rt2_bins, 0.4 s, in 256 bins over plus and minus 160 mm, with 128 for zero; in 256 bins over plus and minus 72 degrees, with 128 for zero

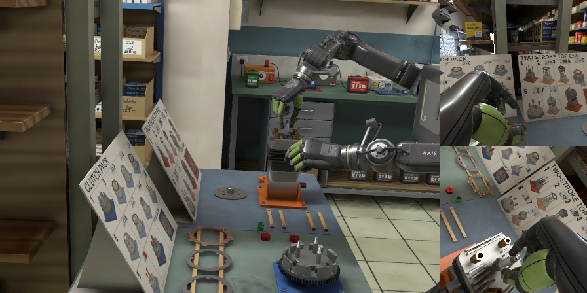R 530 -7 244, 0 -2 -100, 84 53 -1, 10, tips 15 29 125, 15 65 126, 6 43 68, -10 40 64, -21 40 57. L 539 303 216, 46 -63 -63, -86 -15 -48, 15, tips 15 -26 124, 15 -68 125, 6 -43 74, -10 -40 66, -21 -39 60. Base. Camera 733 1591 611, 0 -96 -27, -100 -1 5

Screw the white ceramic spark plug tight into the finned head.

0 128 129 128 128 128 134 231 128 128 128 128 128 128 128 127 130 128 128 129 128 128 129 128 129 128 128 128 128 214 128 128 128 128 128 128 128 128 128 128 128 128 128 128 128 128 128 128
